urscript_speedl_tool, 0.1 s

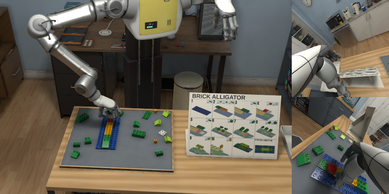R -178 1162 1431, 0 100 0, 100 0 -10, 21, tips 15 25 122, 17 77 124, 7 47 80, -11 44 72. L 325 669 1412, 0 100 0, -36 0 93, 104, tips 9 10 133, 25 -112 135, 6 -113 135, -11 -113 131. Base. Camera 1222, 0 58 81, 100 -1 0

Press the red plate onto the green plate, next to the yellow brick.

speedl(in_tool([0.000, 0.000, 0.000, 0.00, 0.00, 0.00]), a=5) # right
rq_move(195) # right
set_thumb([0.000, 0.000, 0.000]) # right
set_index([0.000, 0.000, 0.000]) # right
set_middle([0.000, 0.000, 0.000]) # right
set_ring([0.000, 0.000, 0.000]) # right
speedl(in_tool([0.000, 0.000, 0.000, 0.00, 0.00, 0.00]), a=5) # left
rq_move(0) # left
set_thumb([0.000, 0.000, 0.000]) # left
set_index([0.000, 0.000, 0.000]) # left
set_middle([0.000, 0.000, 0.000]) # left
set_ring([0.000, 0.000, 0.000]) # left
set_base([0.000, 0.000, 0.00])
